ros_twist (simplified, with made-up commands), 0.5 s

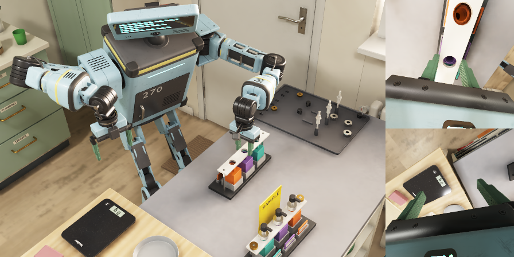R 403 -362 324, 0 0 -100, 0 100 0, 110. L 513 121 138, 0 0 -100, -96 -29 0, 43. Base. Camera 1574 -738 1362, -67 40 -63, 55 83 -6

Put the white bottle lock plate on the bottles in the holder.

right_twist: {linear: {x: 0.000, y: 0.000, z: 0.000}, angular: {x: 0.00, y: 0.00, z: 0.00}}
right_gripper: {position: 0.110}
left_twist: {linear: {x: -0.002, y: -0.002, z: -0.023}, angular: {x: -0.02, y: 0.00, z: 0.00}}
left_gripper: {position: 0.033}
cmd_vel: {linear: {x: 0.000, y: 0.000}, angular: {z: 0.000}}
